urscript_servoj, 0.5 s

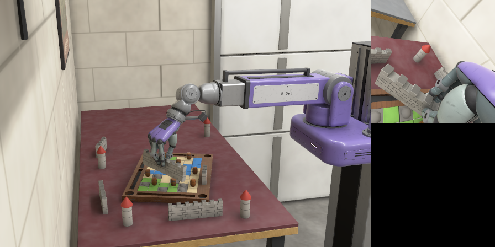R joints -6 93 64 19 -56 -32, 689 132 117, 6 1 -100, 84 54 6, 9, tips 15 34 122, 24 57 122, 6 58 123, -8 28 64, -17 31 56. Torso joints 608. Base. Camera 910 1408 672, -21 -92 -32, -97 23 -1
servoj([-0.1054, 1.6146, 0.064, 0.3299, -0.9833, -0.5665])
rq_move(231)
set_thumb([0.015, 0.034, 0.122])
set_index([0.024, 0.057, 0.122])
set_middle([0.006, 0.058, 0.123])
set_ring([-0.008, 0.028, 0.064])
set_little([-0.017, 0.031, 0.056])
set_torso([0.608])
set_base([0.000, 0.000, 0.0000])

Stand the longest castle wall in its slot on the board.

servoj([-0.0744, 1.5585, 0.096, 0.6865, -1.1169, -1.1758])
rq_move(255)
set_thumb([0.018, 0.055, 0.113])
set_index([0.021, 0.049, 0.119])
set_middle([0.006, 0.048, 0.118])
set_ring([-0.008, 0.028, 0.063])
set_little([-0.016, 0.030, 0.057])
